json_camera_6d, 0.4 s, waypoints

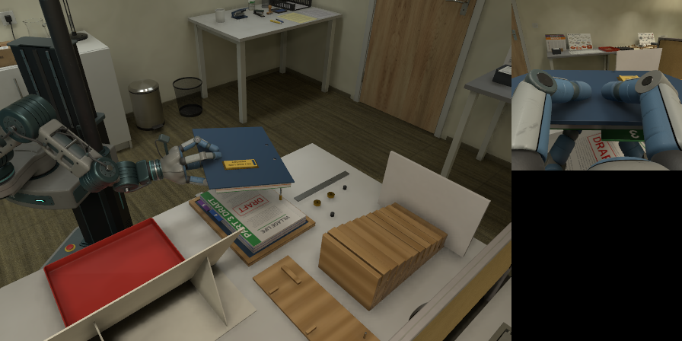R -114 -38 1082, 96 -21 20, 24 96 -12, 33, tips 0 -22 153, 21 0 153, 0 30 154, -29 0 154. Base. Camera 1597, -1 -81 -59
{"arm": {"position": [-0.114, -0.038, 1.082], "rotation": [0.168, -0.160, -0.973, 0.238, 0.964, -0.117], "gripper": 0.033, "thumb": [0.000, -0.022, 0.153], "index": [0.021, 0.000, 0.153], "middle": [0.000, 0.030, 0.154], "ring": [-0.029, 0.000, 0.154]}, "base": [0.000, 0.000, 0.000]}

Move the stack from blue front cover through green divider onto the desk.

{"arm": {"position": [-0.114, -0.041, 1.080], "rotation": [0.150, -0.156, -0.976, 0.256, 0.960, -0.114], "gripper": 0.018, "thumb": [0.001, -0.003, 0.142], "index": [-0.018, 0.000, 0.118], "middle": [0.004, -0.009, 0.131], "ring": [0.008, 0.000, 0.133]}, "base": [-0.019, 0.000, -0.015]}
